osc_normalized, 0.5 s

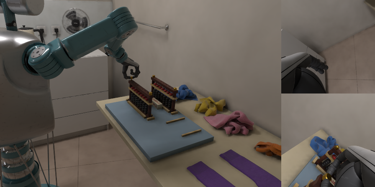R 564 -235 961, 3 -4 -100, 91 -41 5, 4, tips 18 33 106, 18 59 108, 7 45 63. L 317 345 825, -14 0 -99, -99 0 14, 96, tips 15 12 123, 21 -106 124, 4 -106 125. Base. Camera -330 -959 1385, 74 54 -40, 61 -79 4

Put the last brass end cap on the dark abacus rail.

[0.001, -0.002, -0.049, -0.012, -0.018, -0.001, 1.00, 0.001, -0.006, 0.004, 0.000, 0.007, 0.003, 0.000, 0.000, 0.000, 0.000, 0.000, 0.000, 0.000, 0.000, 0.000, -1.00, 0.000, 0.000, 0.000, 0.000, 0.000, 0.000, 0.000, 0.000, 0.000, 0.000, 0.000, 0.000]
